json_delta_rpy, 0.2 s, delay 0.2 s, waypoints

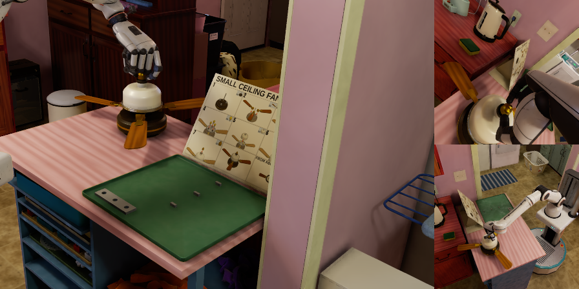R 736 -166 189, -1 0 -100, -17 -99 0, 18, tips 23 38 155, 24 92 157, 9 64 89, -14 60 80, -31 60 73. Base. Camera -763 -1047 765, 84 33 -42, 39 -92 6

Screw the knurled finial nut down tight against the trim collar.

{"arm": {"position": {"x": 1.6, "y": 0.8, "z": 1.8}, "rotation": {"roll": -0.1, "pitch": -0.5, "yaw": 19.3}, "grip": 0.12, "thumb": {"thumb_x": 0.1, "thumb_y": 0.7, "thumb_z": 0.1}, "index": {"index_x": 0.2, "index_y": 1.2, "index_z": 0.0}, "middle": {"middle_x": 0.0, "middle_y": -2.6, "middle_z": 10.2}, "ring": {"ring_x": 0.0, "ring_y": -1.1, "ring_z": 5.2}, "little": {"little_x": 1.0, "little_y": -3.1, "little_z": 6.1}}, "base": {"forward": -0.1, "left": 0.0, "turn_left": 0.0}}
